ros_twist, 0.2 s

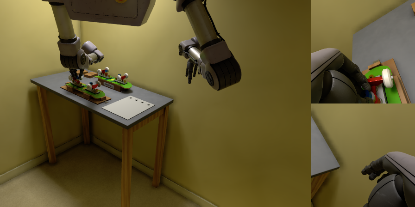R 306 -329 1006, 0 0 -100, 100 0 0, 96, tips 15 -12 123, 26 105 124, 5 106 125, -16 106 122, -40 102 103. L 479 366 880, -1 0 -100, -23 -97 0, 10, tips 15 -34 124, 21 -59 125, 5 -59 125, -12 -43 56, -28 -40 51. Base. Camera -785 -226 1348, 90 5 -43, 10 -99 8

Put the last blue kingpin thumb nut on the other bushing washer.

right_twist: {linear: {x: 0.000, y: 0.000, z: 0.000}, angular: {x: 0.00, y: 0.00, z: 0.00}}
right_gripper: {position: 0.096}
right_thumb: {thumb_x: 0.000, thumb_y: 0.000, thumb_z: 0.000}
right_index: {index_x: 0.000, index_y: 0.000, index_z: 0.000}
right_middle: {middle_x: 0.000, middle_y: 0.000, middle_z: 0.000}
right_ring: {ring_x: 0.000, ring_y: 0.000, ring_z: 0.000}
right_little: {little_x: 0.000, little_y: 0.000, little_z: 0.000}
left_twist: {linear: {x: -0.004, y: -0.006, z: -0.001}, angular: {x: 0.01, y: -0.02, z: -1.95}}
left_gripper: {position: 0.000}
left_thumb: {thumb_x: 0.000, thumb_y: 0.000, thumb_z: 0.000}
left_index: {index_x: 0.000, index_y: 0.000, index_z: 0.000}
left_middle: {middle_x: 0.000, middle_y: 0.000, middle_z: 0.000}
left_ring: {ring_x: 0.000, ring_y: 0.000, ring_z: 0.000}
left_little: {little_x: 0.000, little_y: 0.000, little_z: 0.000}
cmd_vel: {linear: {x: 0.000, y: 0.000}, angular: {z: 0.00}}
